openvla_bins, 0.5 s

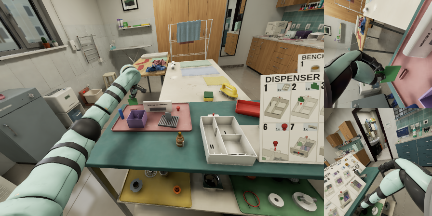R 510 148 -59, 3 -20 98, 100 -8 -5, 81, tips 13 -10 103, 18 89 104, 3 90 105. L -175 -64 717, -34 75 57, -11 57 -82, 0, tips 13 -33 104, 20 -45 105, 6 -44 105. Base. Head 25 21. Camera 435, -10 -82 -56

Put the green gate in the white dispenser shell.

128 128 128 128 128 128 255 128 128 128 128 128 128 128 128 128 195 121 70 132 132 126 1 128 128 128 128 128 128 128 128 128 128 128 128 128 128
